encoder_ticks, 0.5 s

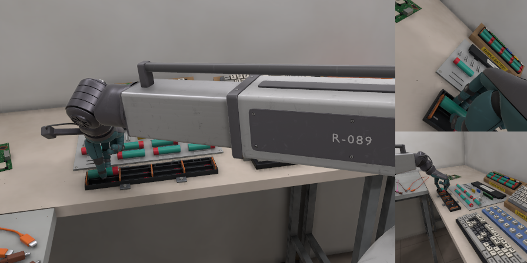R joints -34 84 167 -33 -65 62, 690 335 14, -1 -2 -100, 94 -33 0, 13, tips 15 33 122, 23 61 123, 6 61 123, -8 28 65, -17 31 56. Torso joints 592. Base. Camera -117 513 494, 80 -41 -44, -47 -88 -4
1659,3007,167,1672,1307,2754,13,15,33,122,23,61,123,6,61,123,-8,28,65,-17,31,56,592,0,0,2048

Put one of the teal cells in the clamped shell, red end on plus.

1659,3007,167,1672,1307,2754,15,15,32,122,23,62,123,6,62,123,-8,28,64,-17,31,57,592,0,0,2048
